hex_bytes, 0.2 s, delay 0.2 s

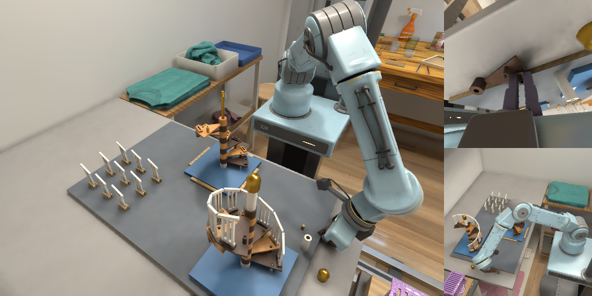R 252 539 331, -30 94 13, -67 -11 -73, 9. Base. Camera 566, -1 64 77, 100 1 0

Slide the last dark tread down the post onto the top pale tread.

75282376A80D818800FFF800800800
